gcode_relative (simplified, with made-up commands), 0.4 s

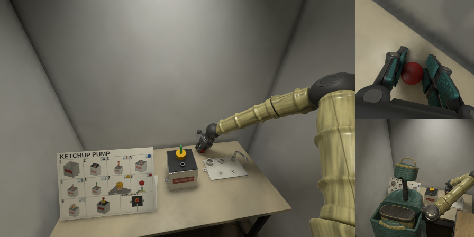R 814 -283 27, 38 13 -91, 33 -95 0, 39. Camera 139 -14 693, 85 -13 -51, -15 -99 0

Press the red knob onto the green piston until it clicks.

G91 G1 X-1.6 Y0.6 Z17.9 A0.1 B0.1 C-0.3 S29.8
